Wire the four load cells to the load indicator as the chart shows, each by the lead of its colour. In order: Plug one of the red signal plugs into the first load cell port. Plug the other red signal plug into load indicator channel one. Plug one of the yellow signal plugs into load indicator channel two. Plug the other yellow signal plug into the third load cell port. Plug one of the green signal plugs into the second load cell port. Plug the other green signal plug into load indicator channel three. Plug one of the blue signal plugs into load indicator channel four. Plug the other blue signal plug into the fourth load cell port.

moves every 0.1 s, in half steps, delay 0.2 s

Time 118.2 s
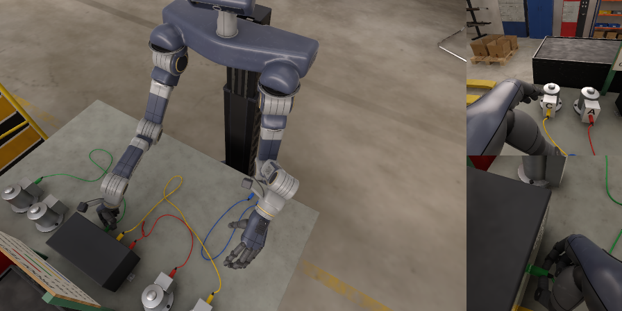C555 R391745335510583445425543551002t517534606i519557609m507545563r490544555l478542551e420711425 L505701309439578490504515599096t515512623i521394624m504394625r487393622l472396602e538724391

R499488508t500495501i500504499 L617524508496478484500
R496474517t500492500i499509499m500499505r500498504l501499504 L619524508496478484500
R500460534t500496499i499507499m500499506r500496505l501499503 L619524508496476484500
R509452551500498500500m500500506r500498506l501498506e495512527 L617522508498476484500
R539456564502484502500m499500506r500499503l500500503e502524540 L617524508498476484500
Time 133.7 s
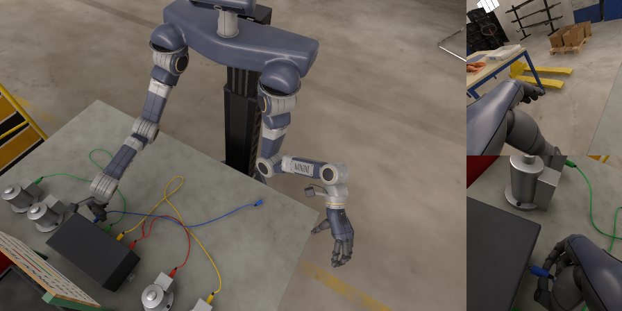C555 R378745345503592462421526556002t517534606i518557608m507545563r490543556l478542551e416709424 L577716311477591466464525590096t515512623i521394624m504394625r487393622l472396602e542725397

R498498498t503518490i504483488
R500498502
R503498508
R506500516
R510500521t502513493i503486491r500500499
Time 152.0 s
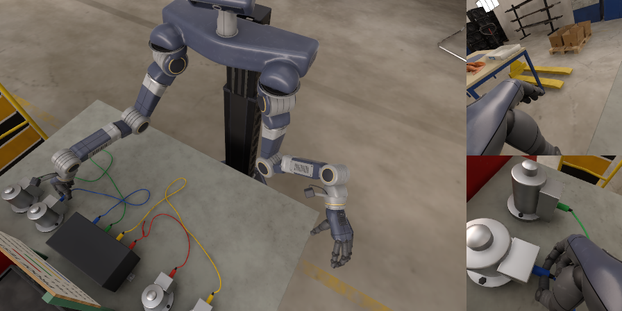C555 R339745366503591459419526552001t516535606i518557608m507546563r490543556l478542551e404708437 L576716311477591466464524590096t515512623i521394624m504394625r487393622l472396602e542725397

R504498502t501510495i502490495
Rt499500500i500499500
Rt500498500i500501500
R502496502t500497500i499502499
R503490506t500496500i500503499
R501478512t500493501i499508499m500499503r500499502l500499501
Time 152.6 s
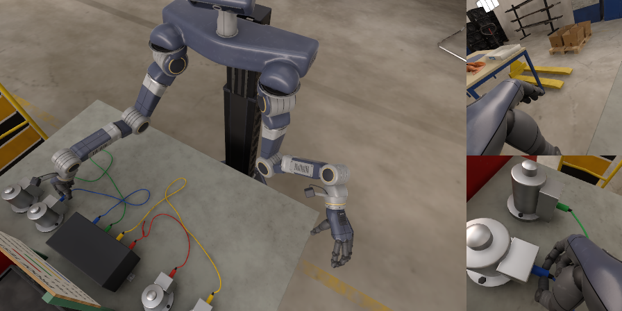C555 R339745366503591459418526552003t516534606i518559609m507546563r490543556l478542551e404708437 L577716311477591466464524590096t515512623i521394624m504394625r487393622l472396602e542725397

R503462526t499487501i498517499m500498507r500498506l501497503
R508452539t499489500i498514499m500498507r500499504l500499504
R524450560500496500500t500492500i499508500m500499507r500497504l500499503e508522539
R540452576500488502500m500500505r500499505l500501504e520534554
R549454583499476506500t500499500l501499504e535540563
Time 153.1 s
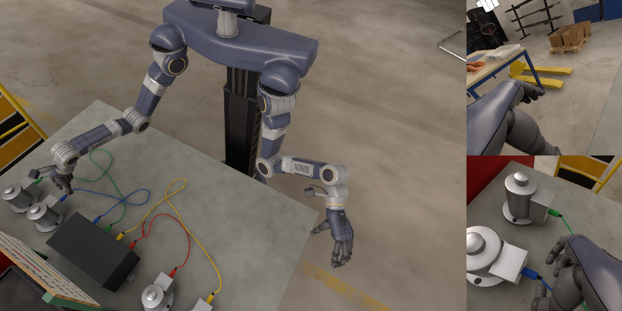C555 R341736372503591459418526551025t516520607i516575607m507543570r490541560l478540554e405711442 L577716311477591466464524590096t515512623i521394624m504394625r487393622l472396602e542725397

R551454583497464508500l501499504
R553456581497456510500r500500502
R552456579497454510500
R548460572495456511500m500500501
R540466560495460509500
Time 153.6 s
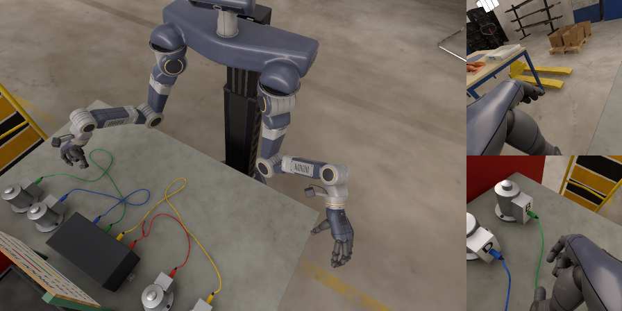C555 R354724394508591458405520525027t516518607i516576608m507544574r490540566l479539559e418721458 L577716311477591466464524590096t515512623i521394624m504394625r487393622l472396602e542725397

R531472547497468506500
R522480534496478504500
R512490519498488500500
hold
hold
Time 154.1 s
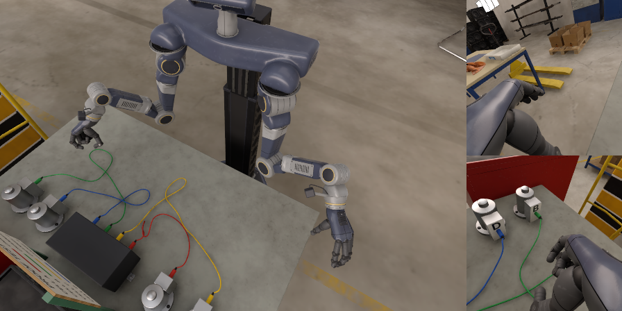C555 R363716407514590458401513496027t516518607i516576608m507544574r490540566l479539559e425724463 L577716311476591466464524590096t515512623i521394624m504394625r487393622l472396602e542725397

hold
hold
hold
hold
hold
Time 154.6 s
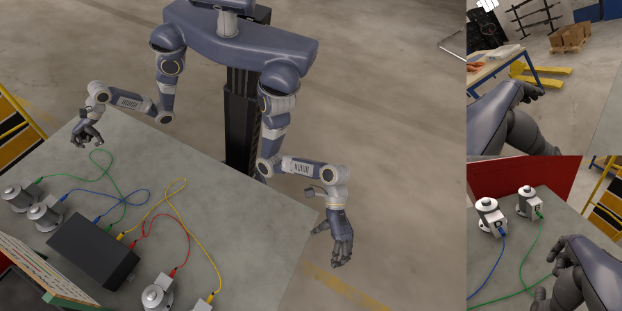C555 R363716407515590458401514495027t516518607i516576608m507544574r490540566l479539559e425724463 L577716311477591466464524590096t515512623i521394624m504394625r487393622l472396602e542725397

hold
hold
hold
hold
hold
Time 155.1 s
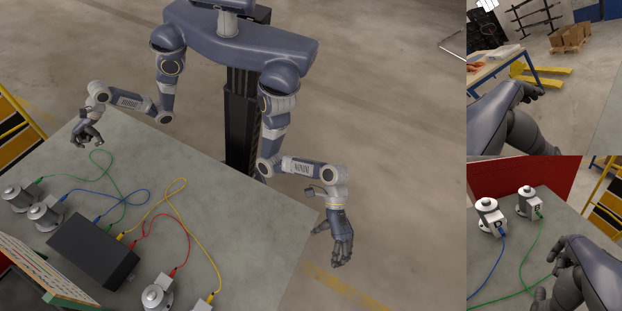C555 R363716407515590458401514495027t516518607i516576608m507544574r490540566l479539559e425723463 L577716311477591466464524590096t515512623i521394624m504394625r487393622l472396602e542725397

done
